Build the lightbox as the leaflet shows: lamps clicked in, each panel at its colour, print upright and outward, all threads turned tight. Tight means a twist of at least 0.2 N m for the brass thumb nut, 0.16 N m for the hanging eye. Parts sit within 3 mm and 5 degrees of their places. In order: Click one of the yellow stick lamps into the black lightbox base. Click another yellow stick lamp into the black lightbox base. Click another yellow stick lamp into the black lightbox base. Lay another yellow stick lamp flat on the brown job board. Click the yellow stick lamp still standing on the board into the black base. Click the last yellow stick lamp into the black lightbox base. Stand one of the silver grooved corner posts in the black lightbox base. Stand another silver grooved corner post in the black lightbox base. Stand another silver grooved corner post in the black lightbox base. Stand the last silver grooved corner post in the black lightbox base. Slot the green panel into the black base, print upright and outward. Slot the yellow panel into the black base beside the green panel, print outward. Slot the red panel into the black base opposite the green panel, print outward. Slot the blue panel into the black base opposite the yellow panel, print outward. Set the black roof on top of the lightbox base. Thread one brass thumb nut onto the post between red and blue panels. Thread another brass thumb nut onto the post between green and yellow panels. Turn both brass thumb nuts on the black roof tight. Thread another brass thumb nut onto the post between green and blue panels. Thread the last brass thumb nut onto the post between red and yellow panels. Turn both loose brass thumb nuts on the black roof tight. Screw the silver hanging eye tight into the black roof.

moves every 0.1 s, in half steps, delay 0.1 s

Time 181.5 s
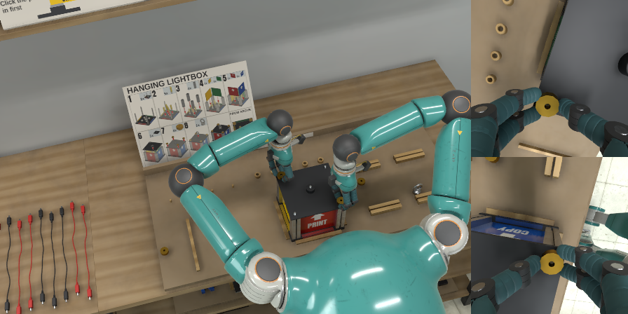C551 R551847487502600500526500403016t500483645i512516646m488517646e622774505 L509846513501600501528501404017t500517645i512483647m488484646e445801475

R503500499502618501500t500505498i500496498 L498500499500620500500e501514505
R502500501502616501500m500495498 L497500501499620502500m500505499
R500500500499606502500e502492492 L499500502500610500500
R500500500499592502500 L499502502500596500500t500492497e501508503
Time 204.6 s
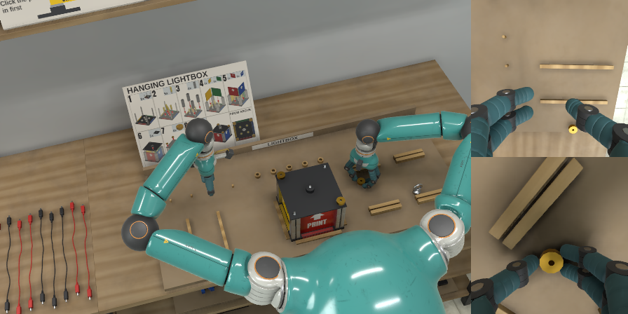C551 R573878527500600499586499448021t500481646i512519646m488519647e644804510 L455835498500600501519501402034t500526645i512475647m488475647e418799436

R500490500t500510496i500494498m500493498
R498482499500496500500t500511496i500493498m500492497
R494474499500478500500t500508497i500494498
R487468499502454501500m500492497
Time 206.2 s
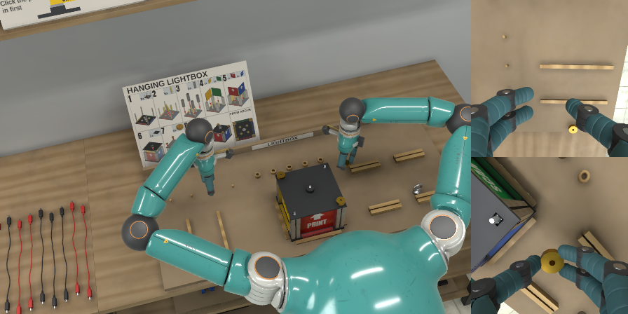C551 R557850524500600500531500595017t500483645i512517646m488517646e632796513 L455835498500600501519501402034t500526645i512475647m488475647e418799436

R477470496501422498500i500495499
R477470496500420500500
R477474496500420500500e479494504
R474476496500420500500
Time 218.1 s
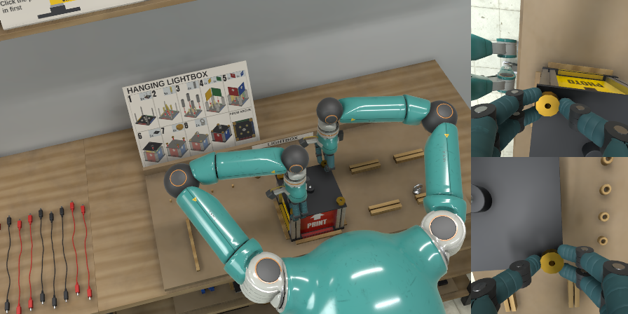C551 R543845520500600501500499600017t500483645i512517646m488517646e617794516 L517846480500600501492499600016t500517645i512484646m488484646e443798472

R497500501500618500500 L500502500502620501500
R497500501500618500500e498478492 L502502501502622501500e508526514
R497502501502618501500 L503502499499622502500
R499500502502618501500 L501502498499620502500
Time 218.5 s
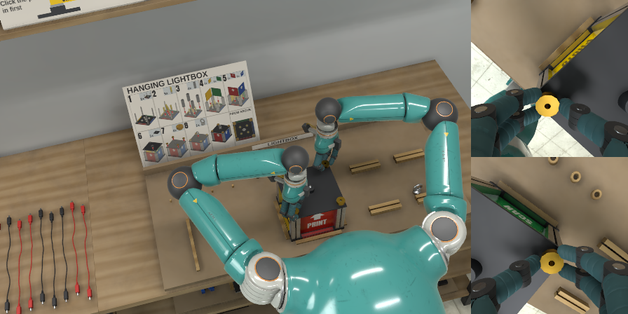C551 R542846520501600501576499564017t500483645i512517646m488517646e616790514 L517846480501600501572499569016t500517645i512484646m488484646e444804476

R499500502499618502500e501478491 L500502500500620500500e504520509
R499500502500618500500 L500502500500620500500e502502501
R501500503502618501500 L501502498500620500500
R501502503502618501500 L500502500500620500500e502510504
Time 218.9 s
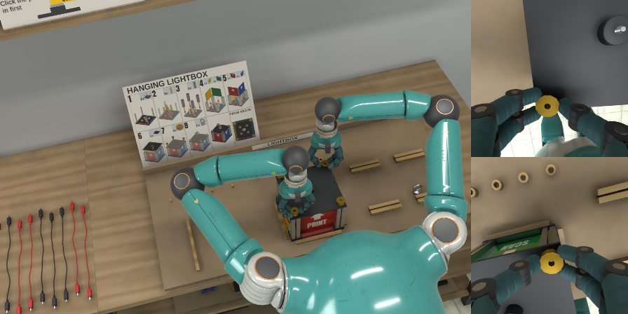C551 R542846520502600501598499482017t500483646i512516646m488516646e616785512 L517846479500600501599500487016t500517645i512483646m488484646e445807477

R502500501500618500500 L500502500500618500500e497500498
R502500501500616500500 L498502499500618500500
R502500501502614501500 L498502499500616500500e500504500
R502502501502614501500e498478487 L500502500500616500500e498504499
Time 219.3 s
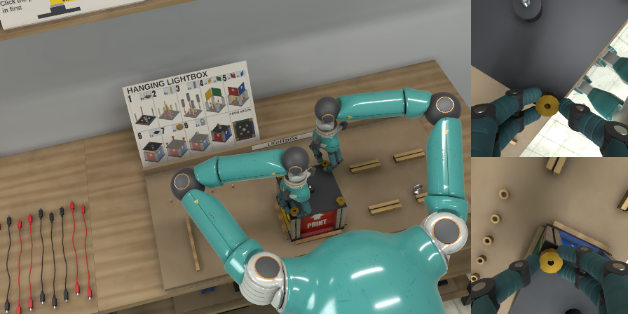C551 R542846521502600500550500414017t500482646i512516646m488516646e615781510 L517846479501600501554501416016t500517645i512484646m488484646e445808477

R503500502500612500500 L500502500500614500500e497500498
R502500501499612502500i500499500m500498500 L500502500500614500500e498502499
R503502499501612503500 L500502500500614500500e499510502
R503500499502612501500 L499502502499614502500e500502500
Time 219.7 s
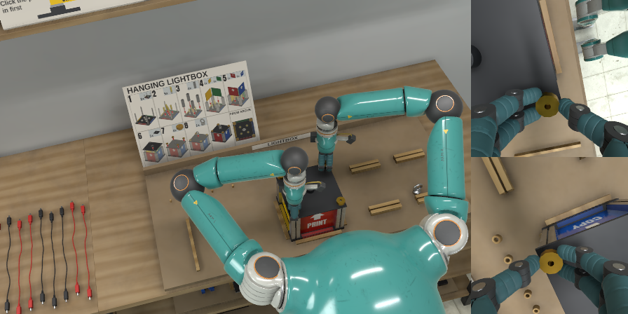C551 R543846521501600500470500405017t500482646i512516646m488516646e615776507 L517846479501600502472502404016t500517645i512484646m488484646e444809477

R503500499500614500500 L499502502499616502500e499506502
R503502499500614500500m500498499 L499502502499618502500e502508504
R501502498500606500500t500503499e492476481 L500502500499608502500e500502500
R501500498500586500500 L500502500500588500500
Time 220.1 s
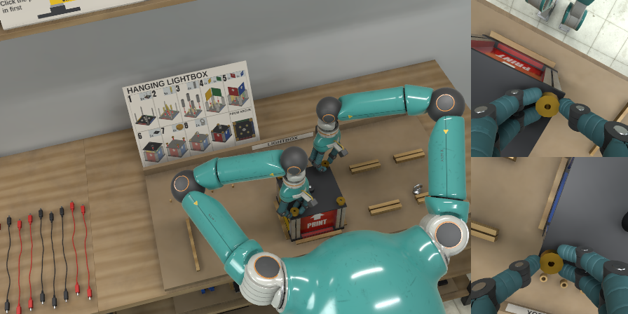C551 R543846521501600500414501450017t500483646i512517646m488516647e614772505 L516846479501600501414501448016t500517645i512484646m488484646e445810477

R501500498500548500500m500497499 L500502500500550500500
R500500500500516500500t500503499
Rm500496499
Rt500504499
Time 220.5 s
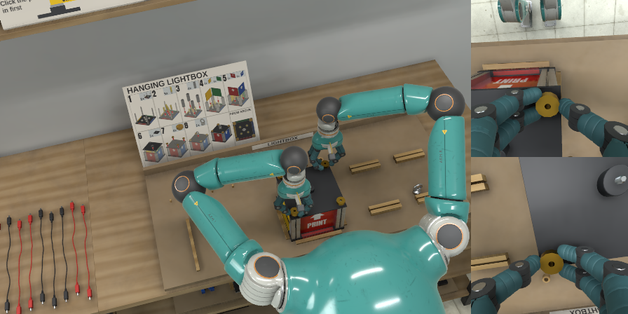C551 R543846520501600500401501488017t500483646i512517646m488517646e613769503 L516846479501600501401501487016t500517645i512484646m488484646e445811478

R500500500500496500500t500502499m500498499 L500502500500496500500t500497499i500503499m500502499
R500498500500486500500t500501500i500499500m500499500 L500500500500486500500t500499500i500501500m500501500
R500496500500470500500t500499500i500501500m500501500 L501498498500468500500t500501500i500499500m500499500e496486495
R500496500500444500500t500497500i500503500m500503500 L501496498500442500500t500502500i500497500m500498500
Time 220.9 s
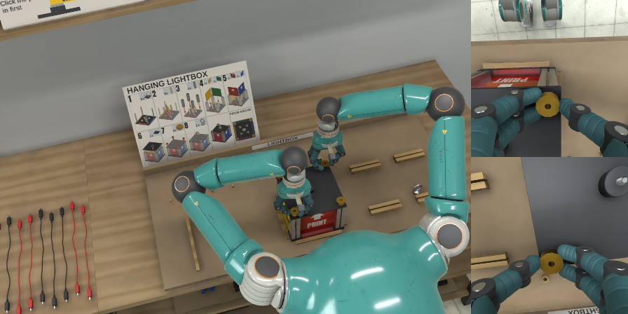C551 R543846520501600500402501481018t500482646i512517646m488517647e613770503 L516846479501600501402501480017t500518645i512484646m488484646e445809477

R500496500500418500500t500496500i500504500m500504500 L501496498500418500500t500504500i500496500m500496500
R499498502500400500500t500496500i500504500m500504500e504514509 L501498498498398499500i500496500m500496500e492470486
R499500502498390499500t500496500m500503500 L501500498498388499500t500503500i500497500
R497500501499386497500t500498500 L501500498500384500500m500497500
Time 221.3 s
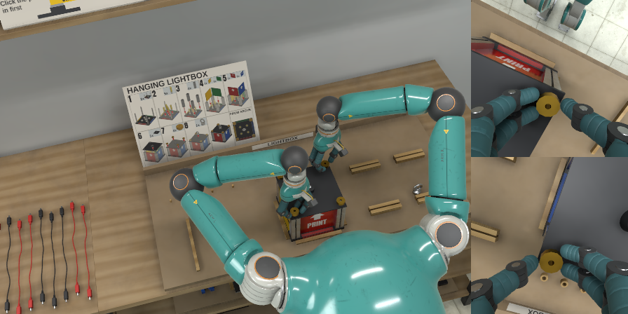C551 R543845521501600500425501434025t500479646i512520646m488520647e614772505 L517845479501600501426501433024t500521645i512480646m488481647e444805476

R499502502500386500500i500501500 L500500500500382500500e495468485
R497500501500386500500 L502500501501384498500t500501500i500499500
R498500499500386500500 L503498499501384498500
R497500501500386500500 L503498499500384500500e500468488
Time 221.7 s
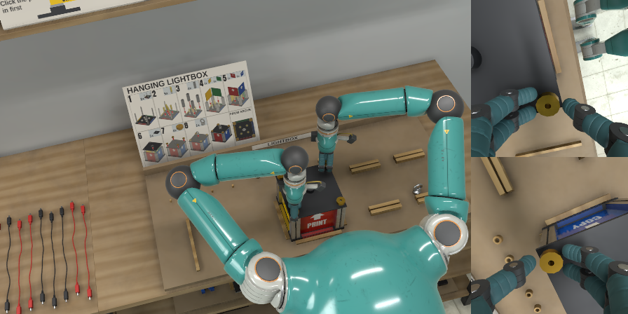C551 R543845521501600500510500401028t500477646i512522646m488522647e615779509 L517845479501600501513501401028t500523645i512478646m488478647e443798472

R498502499499386497500 L502500501500384500500
R498500499501386498500 L502500501500384500500
R498502499500386500500 L500500500500384500500e498474487
R499500497498386499500 L501500503501384498500
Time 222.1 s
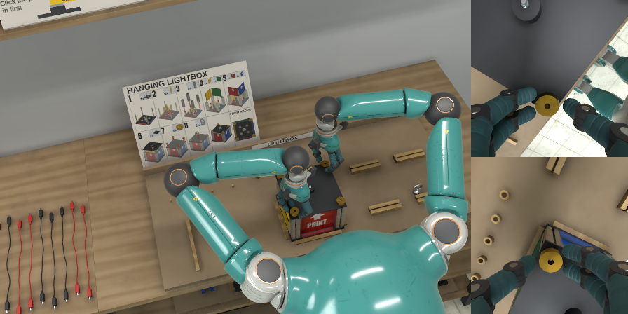C551 R542845521501600501581500442029t500477646i512522646m488522647e616784512 L517845479500600501584500445029t500523645i512478646m488478647e443791470

R499500497498384499500e500516507 L501500503501382498500
R499500497500384500500 L499500502500382500500
R501500498500386500500 L499500502500382500500e504470486
R501500498500386500500 L499500502500384500500
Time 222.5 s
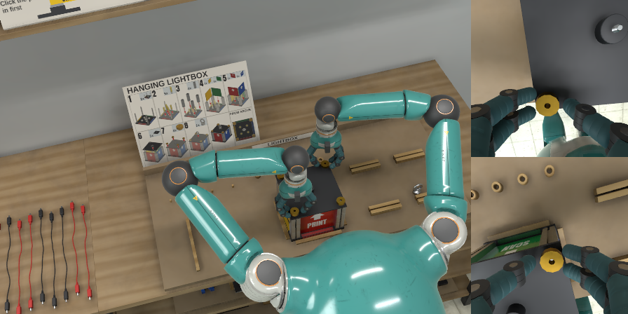C551 R542845520501600501597499523029t500477646i512522646m488522647e616788513 L517845479500600501596499529029t500523645i512478646m488478647e443786467

R501500498500386500500 L499498502500384500500
R502502497499386497500 L499500502500384500500e504474486
R501500498499386497500 L499500502500386500500
R501500498498386499500e501516505 L497500501501384498500
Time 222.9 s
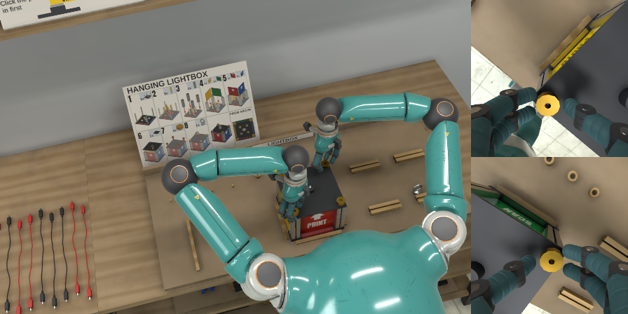C551 R543845520501600501547499588029t500477646i512522646m488522647e616793515 L517845480500600501541499591029t500523645i512478646m488478647e444780464

R502500501500386500500 L497500501501384498500
R502500501500386500500 L498500499500384500500e503474483
R503502499498386499500 L498500499500384500500
R504502500498386499500e502514504 L498500499500384500500
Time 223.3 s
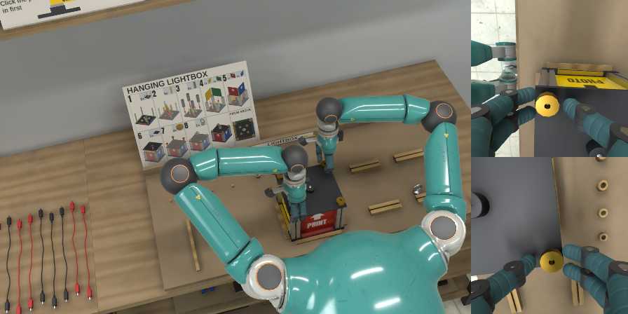C551 R543845520501600501465500594029t500477646i512522646m488522647e616797517 L517845480500600501457499590029t500523645i512478646m488478647e445775461

R501502503500388500500 L498502499498386499500e508474484
R501502503500398500500 L499502497498396499500
R500504500500416500500 L501502498500416500500
R500504500500454500500 L500502500500452500500
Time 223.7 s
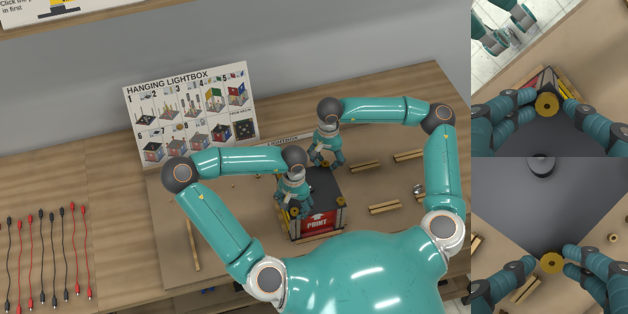C551 R543845520501600500409500542029t500477646i512522646m488522647e617800517 L516846479501600501405500533029t500523645i512478646m488478647e446771458

R500500500500484500500
hold
hold
R501500503500504500500t500506500i500496500m500495500 L501500498500504500500t500495500i500504500m500505500
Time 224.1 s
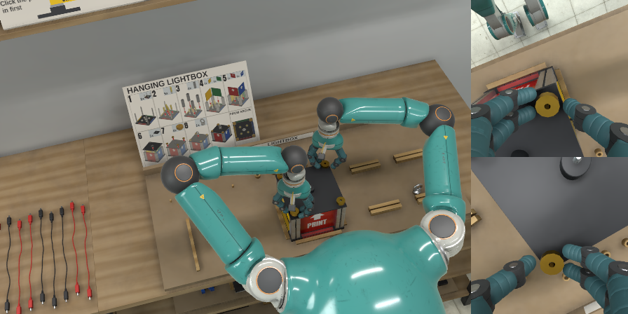C551 R543846520500600500404500529029t500477646i512522646m488522647e617801517 L516846480501600501402500519029t500523645i512478646m488478647e446771458

R501498503500506500500 L501498498502506501500
R500498500500508500500i500496500m500495500 L498498499502508501500i500504500m500505500
R500500500500514500500t500502499i500499500m500499499 L500500500500514500500t500499500i500501500m500501500
R500500500500530500500t500506498i500497499m500496498 L500500500500530500500t500494498i500504499m500504499
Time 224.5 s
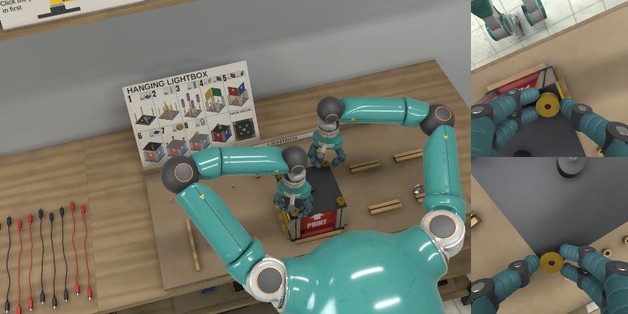C551 R543845520500600500406500534020t500481646i512518646m488519647e617800517 L516846479500600501403500524021t500519645i512481646m488482647e446771458

R500500500500550500500i500497499m500495498 L500500500500550500500t500489496i500508497m500509497
R498500499500578500500t500504498m500496499e500484496 L502500501499578502500t500490496m500508497e496514511
R497500498500604500500t500505498i500497499 L502500501499602502500i500506498
R498500499500616500500i500497499m500497499 L502500501500614500500t500492497i500504499e493524515
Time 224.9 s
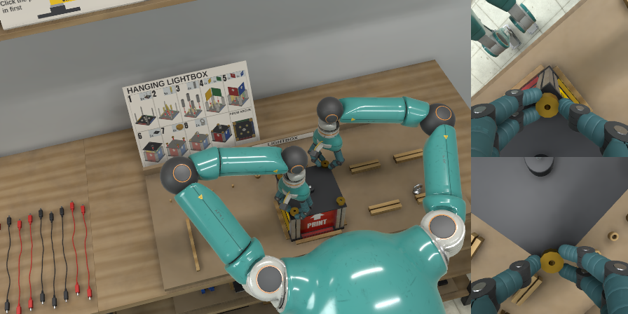C551 R543845520501600500431500572017t500483645i512517646m488517646e617798517 L516846479500600501424499565016t500517645i512484645m488484646e445774460

R498500499502616501500t500507498i500496499m500496499 L502500501500616500500
R498498499502618501500t500508497i500495498m500495498e500478493 L502500501500618500500t500491497i500505499m500507498e496522514
R497500501500618500500t500509496m500494498 L503500499499616502500t500490496i500506498m500508497
R497500501500620500500i500494498 L503500499500618500500
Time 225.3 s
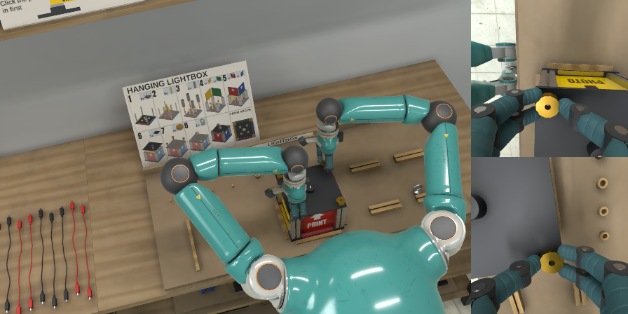C551 R543845520501600501510499600016t500484645i512517646m488517646e616794516 L517846480500600501499499600016t500517645i512484646m488484646e444779463

R497498501502618501500t500509497e500478493 L503500499500618500500m500508498e496524514
R499498502502618501500i500494498m500493498 L502500497500618500500t500491497i500505499m500507498
R499498502502618501500t500510497i500493498 L502500497500616500500
R498500503500618500500e498478492 L502500497499616502500e499522513
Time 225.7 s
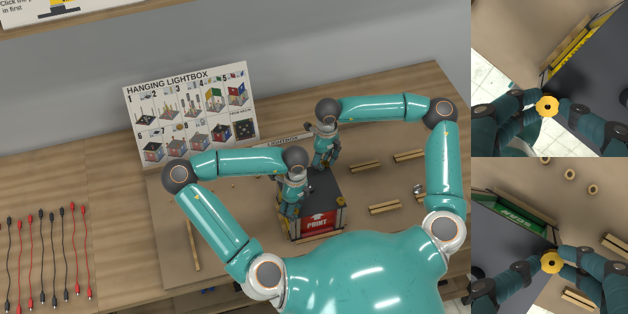C551 R542846520501600501583499556016t500484645i512517646m488516646e616790514 L517846480500600501576499565016t500517645i512484646m488484646e443785467

R501500503502618501500 L502500497499616502500m500506498
R501498503502618501500t500508497i500494499m500494499 L500502496500618500500t500492497i500504498e498524511
R501500503500618500500t500507497i500495499m500495499 L499502497500618500500t500493497
R501500503500618500500i500496499e497476489 L499500497500618500500t500494498i500504499m500505498
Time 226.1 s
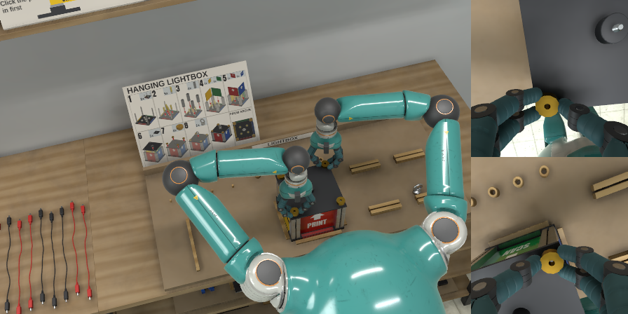C551 R542846521501600501596499473016t500484645i512517646m488517646e615786512 L517846479501600502599500485016t500517645i512484646m488484646e443790469

R503500502502620501500t500506498m500496499 L499500497499618502500
R502500501502618501500t500505498i500497498m500497499 L498502496499616502500t500493498m500506498e498524511
R503500502499618502500t500504499i500497499 L498502496499616502500
R502500501500618500500i500498499e498476487 L497500498500618500500e499526509
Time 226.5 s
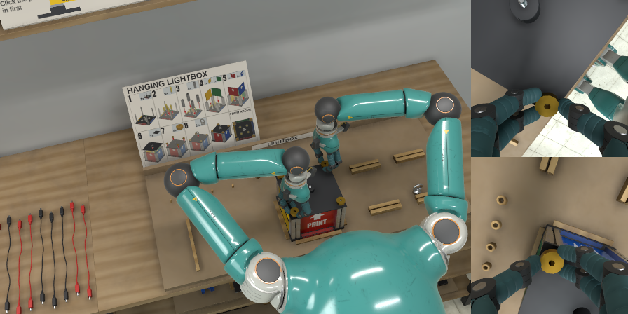C551 R542846521501600500540500408016t500484645i512517646m488517646e615781510 L517846479500600501552501415016t500516645i512483646m488484646e443796472

R503500499500616500500i500497499 L498502499500616500500
R503500499502618501500 L497502501499618502500t500495498m500505498e500528512
R503500499502620501500 L497502501499618502500
R501500498500618500500e492470481 L497500501499616502500t500496499i500504499
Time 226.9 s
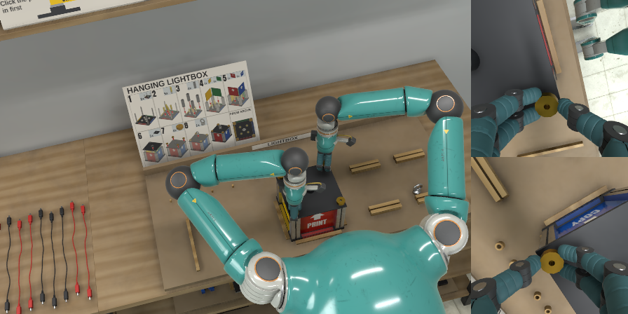C551 R543846521501600500455501410017t500483645i512517646m488517646e615776507 L517846479500600501468501405016t500516645i512483646m488484646e443802474

R501500498500616500500 L499500502499614502500m500504499
R501500498502608501500 L499502502500608500500m500505499e507522509
R501500498502592501500 L499502502500592500500
R500500500500556500500 L500502500500556500500i500503499m500504499
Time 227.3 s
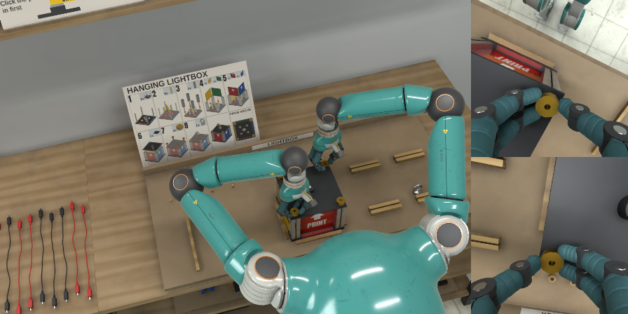C551 R543846521501600501404501472017t500483645i512517646m488517646e613770503 L516846479501600501409501458016t500517645i512484646m488484646e444808476

R500500500500520500500 Lt500496499
Lt500497499i500502499m500503499
L500500500499500502500
hold
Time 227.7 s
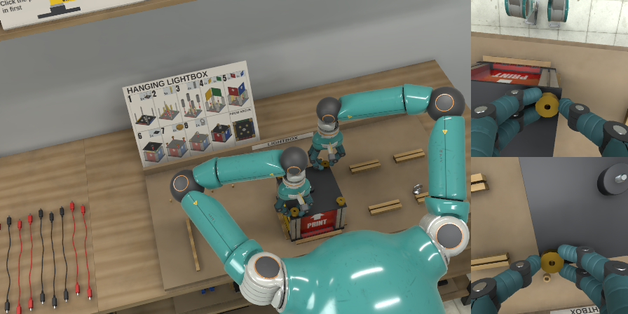C551 R543846521501600501401501488017t500483645i512517646m488517646e613769503 L516846479501600501404501473016t500517645i512484646m488484646e444809477

L500502500
hold
hold
R499498502500488500500t500502499i500499500m500499500 L500500500500488500500t500498500i500501500m500502500
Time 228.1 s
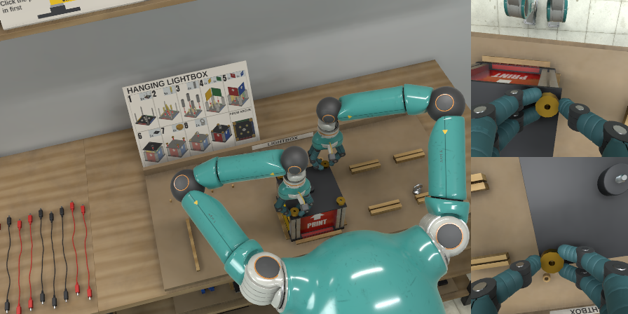C551 R543846521501600501401501488017t500483645i512517646m488517646e613769503 L516846479500600501404500473016t500517645i512483646m488483646e444808477

R499498502500474500500t500501500i500499500m500499500 L500498500500474500500t500499500i500500501m500500501
R499496502500448500500t500498500i500501500m500502500 L501498498501448498500t500502500i500498500m500498500
R499496502498424499500t500497500i500503500m500503500 L501498498501422498500t500503500i500497500m500497500
R499498502498402499500t500496500i500504500m500505500e506520513 L501498498500402500500t500504499i500496499m500496499e494470487
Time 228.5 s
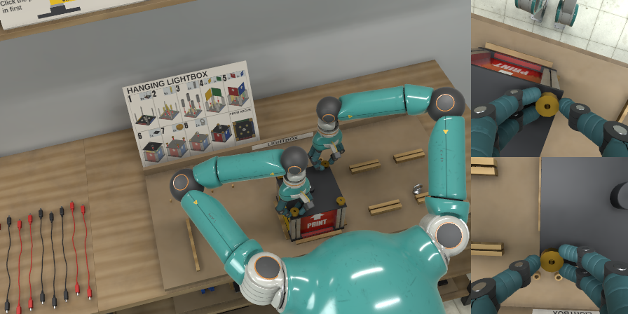C551 R543845521501600500412501453021t500481646i512519646m488519646e614772505 L517846479501600501420501440021t500519646i512482646m488481647e444806476

R499500502498390499500i500504500 L501498498500392500500t500504500i500496500
R498500499500386500500t500498500i500502500m500502500 L501500498501388498500i500498500
R498502499500386500500t500497500 L503500499501386498500m500498500e498470487
R497502501501386498500 L502500501500386500500t500501500i500499500
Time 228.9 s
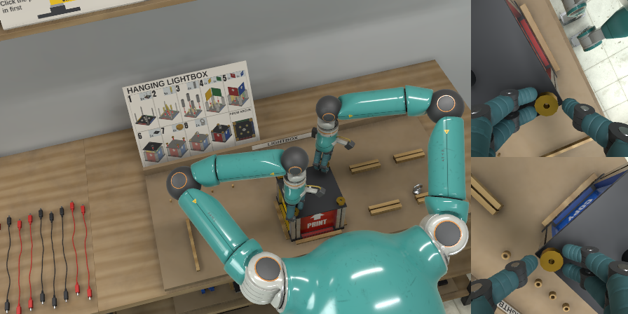C551 R543845521501600500474500403027t500478646i512522646m488522646e615777508 L517846479501600501488501401027t500523646i512479646m488478646e443799473

R497500501501386498500m500501500e500520512 L502500501500386500500
R498500499498384499500 L502500501501386498500
R498500499498384499500 L502500501501386498500e499470486
R498500499498386499500 L502500501501386498500
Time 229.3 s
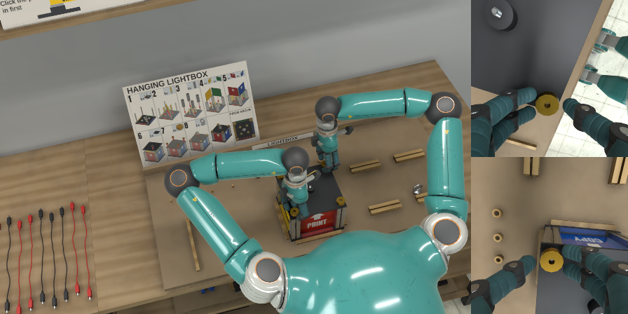C551 R542845521501600500556499417029t500476646i512522646m488522647e616783511 L517846479500600501567501426028t500523645i512478646m488478646e443793471

R499500497500386500500e502516508 L502498501500388500500
R499500497500384500500 L501500503500386500500
R499500497500384500500 L501500503500386500500e501472487
R499502497500386500500 L499500502501388498500
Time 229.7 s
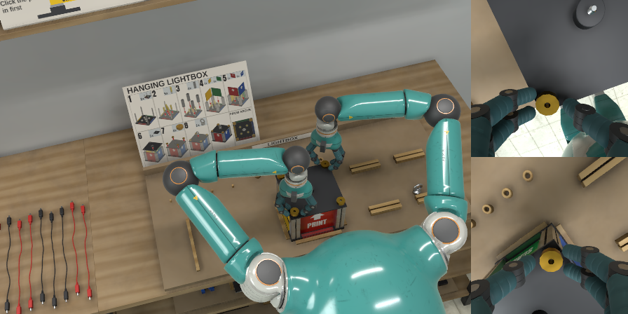C551 R542845521501600501599499488029t500476646i512522646m488523647e616787513 L518846479500600501600500500028t500523645i512478646m488478646e443788468

R501500498500386500500e500518507 L499498502501388498500
R501500498500386500500 L499500502500386500500
R501500498501388498500 L499500502500386500500e505474487
R501500498501386498500 L499500502500386500500
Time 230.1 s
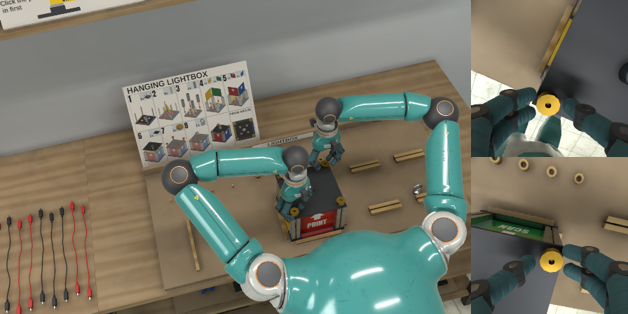C551 R542845520501600501582499558029t500476646i512522646m488523647e616790514 L517845480500600501574499567028t500523645i512478646m488478646e443784466

R501500498498384499500e503518507 L497500501500386500500
R503502499498384499500 L497500501500386500500
R502500501500386500500 L498500499501388498500e505476484
R503500499500386500500 L498500499501388498500
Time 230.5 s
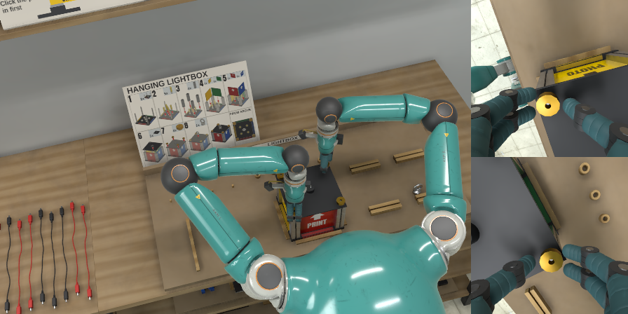C551 R543845520500600501499499600029t500476646i512522646m488523647e617795516 L517846480500600501489499599028t500523645i512478646m488478646e444778462

R501500498500384500500e500514504 L498498499500386500500e506474483
R502502501499386497500 L498500499500386500500
R502502501499388497500 L498502499500388500500e501490494
R502504501500394500500 L498504499500396500500
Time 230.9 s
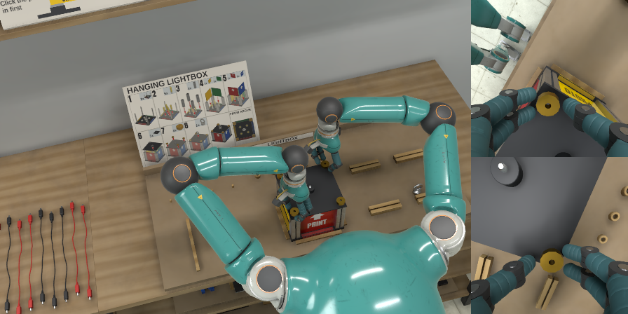C551 R543845520501600500425501566029t500476646i512522646m488523647e616799517 L516846479500600501418499558028t500523645i512478646m488478646e445774460

R501504503500410500500 L500504500500412500500
R502502501500444500500 L501502498500446500500
R500500500 L501500498500480500500
hold
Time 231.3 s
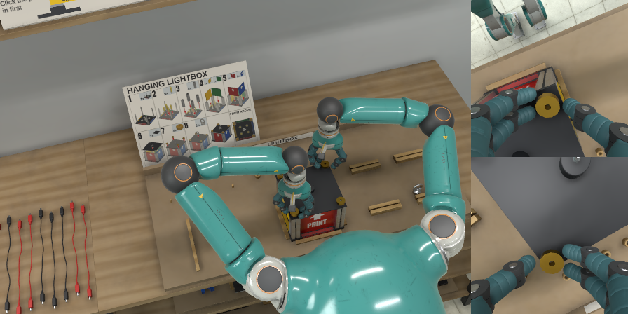C551 R543846520500600501404500528029t500476646i512522646m488523647e616801518 L517846479500600501402500519028t500523645i512478646m488478646e446772459

hold
R499500502498502499500t500505500i500496500m500496500 L499498502501502498500t500496500i500503500m500504500
R499500502498506499500t500506500m500495500 L499498502501506498500t500495500i500504500m500505500
R500500500500510500500t500506500i500496500 L499500502500510500500t500495500
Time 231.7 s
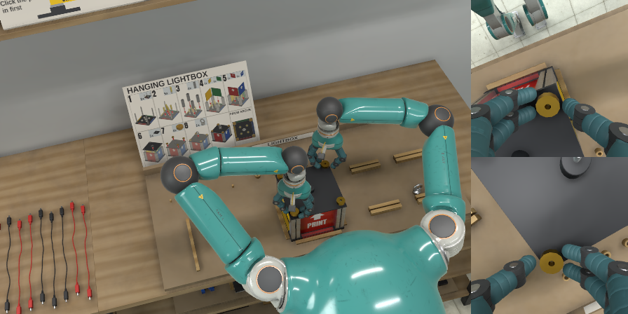C551 R543846520501600500404501529026t500478646i512521646m488521647e616801518 L516846479501600501402500520026t500522645i512479646m488479646e446772459

R500500500500514500500t500502499i500499500m500499500 L499500502500514500500i500504500m500504500
R500500500500530500500t500505498i500497499m500497499 L500500500500530500500t500498500i500501500m500501500
R498500499500550500500t500509496i500494498m500493498 L500500500500550500500t500493497i500505498m500505498
R498500499500578500500t500512496i500492497m500491497e503482495 L499500502500578500500t500491497i500506498m500506498
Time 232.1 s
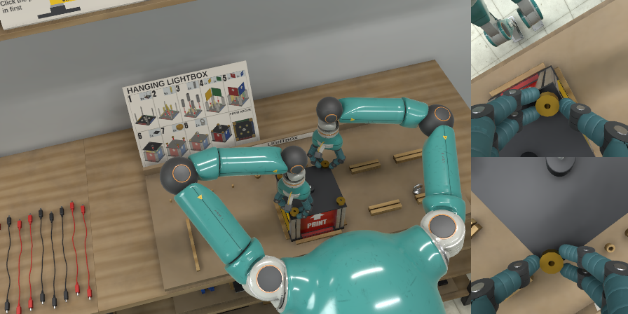C551 R543846520501600500413501550018t500483645i512517646m488518646e616801518 L516846480501600501409500542018t500518645i512482646m488483646e445774460

R498500499502604501500t500511496 L501500503500602500500t500495498i500503499m500504499
R498498499502616501500i500493498 L502500501500616500500t500495498i500503499m500504499
R497498501500616500500 L502500501502618501500t500495498i500504499m500505498e498522515
R497498501500618500500t500509497 L502500501502618501500
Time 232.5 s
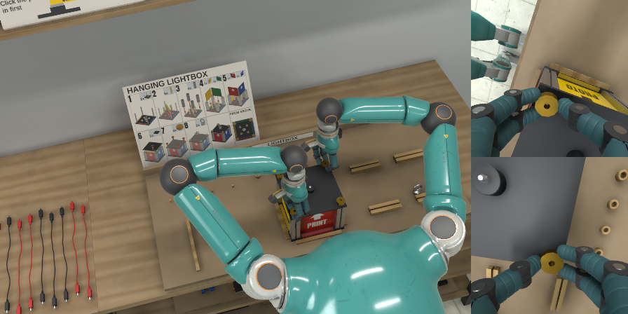C551 R543846520501600500477500597015t500484645i512516646m488516646e616797516 L517846480501600501468499595016t500516645i512482646m488483646e443780463

R497498501502618501500i500494498m500494498e500476493 L501500498501616503500t500494498i500505499e499520513
R497500501502620501500t500508497m500495498 L501500498499618502500t500495498i500503499
R497498501500620500500i500495498 L501500498500618500500t500494498i500504499e497522512
R499498502500618500500i500495499 L501500498500616500500t500493497m500505498
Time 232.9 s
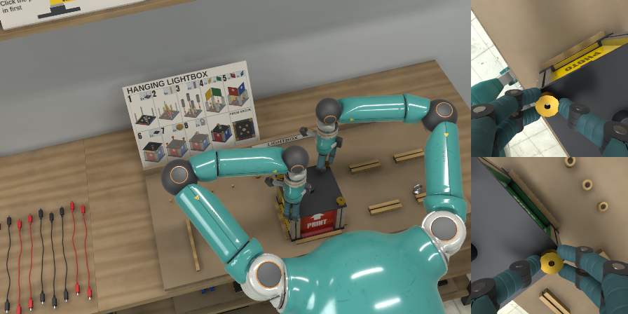C551 R542846520501600500560499580016t500483645i512516646m488516646e616792515 L517846480501600501551499586016t500517645i512483646m488484646e443785466

R499500502500618500500t500507498m500496499e498478492 L501500498502618501500t500492497
R499500502500618500500 L501500498500618500500t500491497i500505498m500507498e496524511
R499498502502618501500 L499500497500618500500
R501500503502618501500t500506498 L498500499500618500500
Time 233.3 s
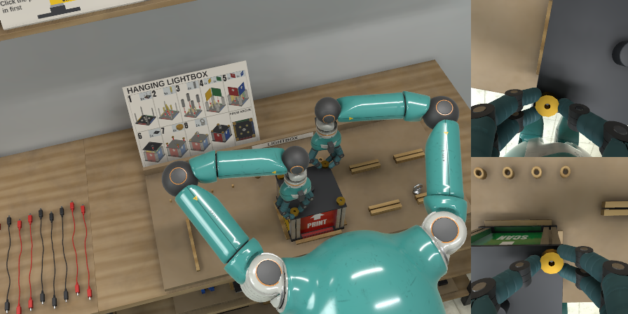C551 R542846520501600501600499506016t500484645i512516646m488517646e616788513 L517846479501600501599499516016t500516645i512483646m488484646e443790469

R501500503500618500500t500505498i500496498m500496499e498480492 L498500499502618501500e499524509
R501500503500618500500t500504498m500497499 L498500499502616501500
R501500503500618500500i500497499 L498500499500618500500t500492497i500504499m500505498
R501500503500618500500t500504499m500498499e498476487 L498500499499618502500e499524513
